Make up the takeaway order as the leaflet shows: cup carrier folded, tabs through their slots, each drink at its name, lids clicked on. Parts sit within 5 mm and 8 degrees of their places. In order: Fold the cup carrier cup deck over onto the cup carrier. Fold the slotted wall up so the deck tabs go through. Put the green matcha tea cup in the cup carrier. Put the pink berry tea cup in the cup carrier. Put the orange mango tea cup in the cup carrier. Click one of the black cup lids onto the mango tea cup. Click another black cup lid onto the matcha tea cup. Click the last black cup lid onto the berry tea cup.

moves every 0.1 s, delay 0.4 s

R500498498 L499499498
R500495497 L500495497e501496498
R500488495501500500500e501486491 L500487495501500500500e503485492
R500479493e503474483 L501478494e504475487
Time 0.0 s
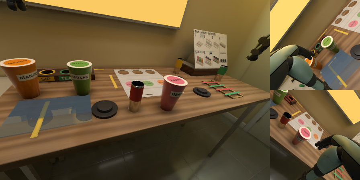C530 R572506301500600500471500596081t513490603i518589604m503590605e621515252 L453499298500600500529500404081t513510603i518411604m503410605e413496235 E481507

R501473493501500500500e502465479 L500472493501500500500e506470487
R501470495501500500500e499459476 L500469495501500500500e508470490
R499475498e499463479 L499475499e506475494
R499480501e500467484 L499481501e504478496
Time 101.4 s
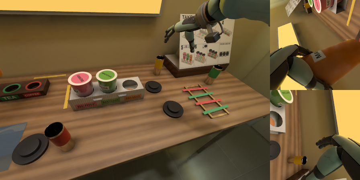C544 R545539356522590538421494562081t513486601i517592602m503593604e610510280 L381539328454547575415500448079t513506604i518414605m504416606e374522210 E483531

Le499504504
Le497510504
hold
Le497510503
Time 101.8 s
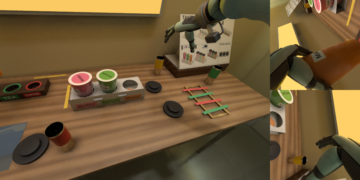C544 R545539356523590538421494562081t513486601i517592602m503593604e611510280 L381539328454547575415500448079t513507604i518415606m504416606e375523211 E483531

L505496499
L523498501500498500500e499506510
L543497503500496500500e501501516
L551497504500495500500
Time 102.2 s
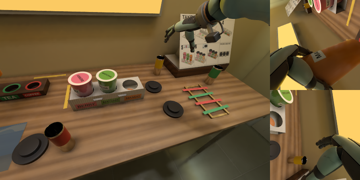C544 R545539356523590538421494562081t513486601i517592602m503593604e611510280 L381539328454547575415500448079t513507604i518415606m504416606e374525211 E483531

L553495504501495500500
L553496504501495500500
L552497504500495500500
L551497504500495500500
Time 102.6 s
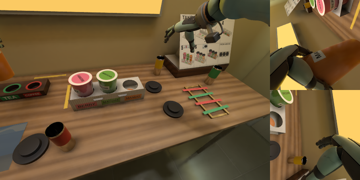C544 R545539356523590538421494562081t513486601i517592602m503593604e611510280 L393539329451547573417500444079t513507604i518415606m504416606e373527215 E483531

L551497503500495500500
L552497503500496500500e522491541
L552497504500495500500
L552497504500495500500
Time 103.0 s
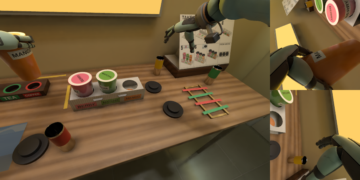C544 R545539356523590538421494562081t513486601i517592602m503593604e610510280 L415539331445547569422500438079t513507604i518415606m504416606e376527227 E483531

L551497504500495500500
L550497503500495500500
L550497503500496500500
L551497503501496500500
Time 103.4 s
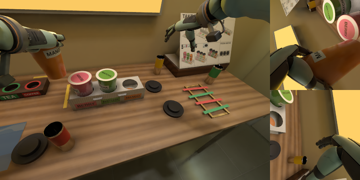C544 R545538355523590538421494562081t513486601i517592602m503593604e611510279 L437538333440547565427500432079t513507604i518415606m504416606e385522245 E483531

L551497503501495499500
L550498503500495499500
L550497503500496500500
L550497503500496500500
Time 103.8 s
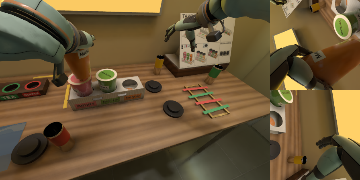C544 R545538355522590538421494562081t513486601i517592602m503593604e610510279 L459538336435547560432499427079t513507604i518415606m504416606e402518261 E483531

L549497503501495500500
L548499504501496500500
L544502507500497500500
L530511512500497500500
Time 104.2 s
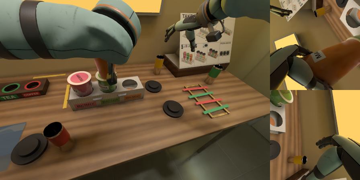C544 R545538355522590538421494562081t513486601i517592602m503593604e610510279 L481538338431547554438500421079t513507604i518415606m504416606e424514272 E483531

L515520518
L502524520501500499500
L494525520
L491525520e502518506
